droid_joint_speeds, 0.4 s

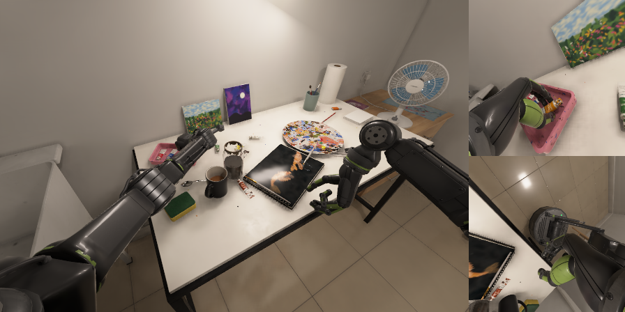R joints 71 32 -64 83 97 -101 172, 494 -93 147, 10 74 -66, -60 -49 -64, 24, tips 15 27 124, 24 67 125, 6 66 125, -10 40 66, -22 39 60. L joints 62 15 -41 29 -12 -68 87, 698 415 32, 17 25 -95, -37 -88 -30, 17, tips 15 -30 125, 24 -61 126, 6 -63 126, -10 -43 56, -22 -42 51. Torso joints 362. Camera 105 24 589, 73 21 -65, 28 -96 0

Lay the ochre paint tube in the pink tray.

[0.00, 0.00, 0.00, 0.00, 0.00, 0.00, 0.00, 0.75, 0.000, 0.000, 0.000, 0.000, 0.000, 0.000, 0.000, 0.000, 0.000, 0.000, 0.000, 0.000, 0.000, 0.000, 0.000, 0.00, -0.02, -0.01, -0.07, -0.01, 0.05, 0.03, 0.97, 0.003, 0.002, 0.000, 0.000, 0.000, 0.000, 0.000, 0.000, 0.000, 0.000, 0.000, 0.000, 0.000, 0.000, 0.000, 0.000]
